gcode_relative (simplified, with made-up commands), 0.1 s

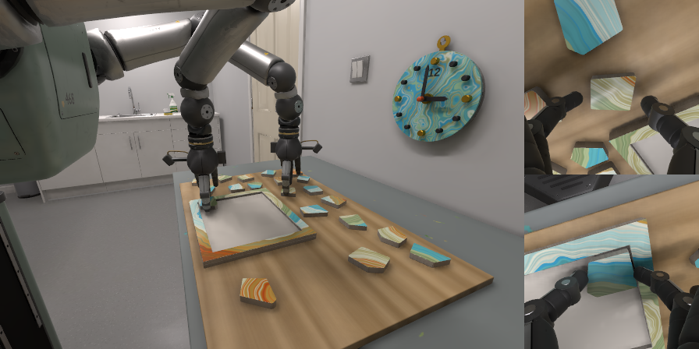R 338 100 46, 1 8 -100, 19 98 8, 46, tips 0 -34 145, 23 91 138, 0 30 147, -23 91 138. L 587 110 45, 0 0 -100, -57 -82 0, 62, tips 0 41 145, 23 -101 131, 0 -38 147, -23 -101 131. Base. Camera 268 -501 305, 34 89 -31, 93 -36 -2

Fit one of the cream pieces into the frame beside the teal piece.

T1 G91 G1 X0.0 Y0.0 Z0.0 A0.0 B0.0 C0.0 S31.8
T2 G91 G1 X0.5 Y-0.7 Z-3.8 A0.0 B0.0 C0.0 S61.6
